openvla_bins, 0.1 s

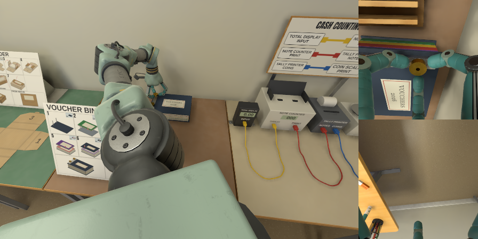R 436 800 -135, 0 68 73, 71 -52 48, 142, tips 0 -101 134, 88 51 134, -88 50 134. L -131 -136 906, 1 68 73, -44 -66 61, 32, tips 0 24 133, 20 -12 132, -21 -12 132. Base. Head 72 47. Camera 643, 0 -68 -74

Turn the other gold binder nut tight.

128 128 128 128 128 128 255 128 128 128 128 128 128 128 128 128 128 128 128 128 99 97 57 128 128 128 128 128 128 128 128 128 128 128 128 128 128
